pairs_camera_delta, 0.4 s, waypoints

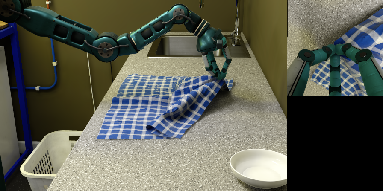R 256 -70 1377, 33 90 28, -89 20 41, 0, tips 0 -6 153, 6 3 153, -11 6 153. Camera 1432, -3 -94 -34

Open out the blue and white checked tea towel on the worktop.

position x=+41 y=+63 z=+19 rotation rx=-2.7 ry=-0.1 rz=-10.1 grip=-1 thumb thumb_x=+0 thumb_y=+14 thumb_z=-7 index index_x=-15 index_y=-8 index_z=-10 middle middle_x=+16 middle_y=-9 middle_z=-9
